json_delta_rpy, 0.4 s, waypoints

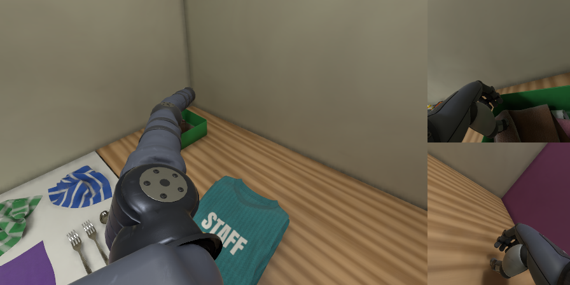R 419 -320 72, 25 -4 -97, 96 -13 26, 22, tips 15 28 124, 21 66 125, 4 66 125, -12 66 121, -28 68 110. L 216 915 119, -19 20 -96, 74 -61 -28, 33, tips 15 -22 125, 21 -70 125, 4 -70 125, -12 -70 121, -27 -71 109. Base. Head 63 39. Camera 89 77 601, 35 69 -63, 89 -45 0

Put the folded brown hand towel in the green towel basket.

{"right": {"thumb": {"thumb_x": 0.2, "thumb_y": -0.7, "thumb_z": -0.1}, "index": {"index_x": 0.0, "index_y": -0.1, "index_z": 0.0}, "middle": {"middle_x": 0.1, "middle_y": 0.3, "middle_z": 0.1}, "ring": {"ring_x": -0.6, "ring_y": 0.1, "ring_z": -0.3}, "little": {"little_x": 0.0, "little_y": 0.2, "little_z": 0.0}}, "left": {"position": {"x": 0.0, "y": -0.9, "z": 9.3}, "rotation": {"roll": -0.5, "pitch": -0.9, "yaw": -0.5}, "grip": 0.32, "thumb": {"thumb_x": 0.2, "thumb_y": -1.7, "thumb_z": 0.0}, "index": {"index_x": -0.3, "index_y": 0.5, "index_z": 0.0}, "middle": {"middle_x": -0.1, "middle_y": 0.6, "middle_z": -0.1}, "ring": {"ring_x": 0.1, "ring_y": 0.3, "ring_z": -0.1}, "little": {"little_x": 0.1, "little_y": -0.2, "little_z": 0.0}}}
